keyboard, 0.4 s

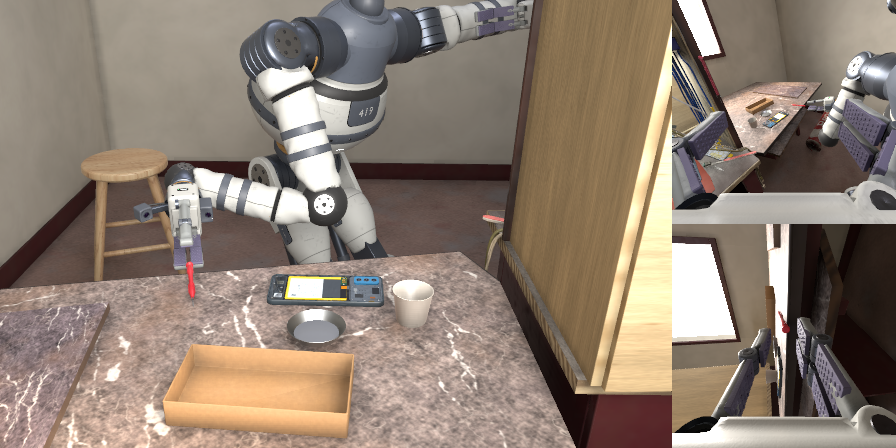R -232 449 877, 23 13 -96, -3 99 13, 30. L 312 133 1179, -75 7 -66, -65 16 75, 120. Camera 461, 0 42 91, 100 -1 0

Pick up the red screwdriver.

R> d3 f4 s8 k6 q1 l2 x4
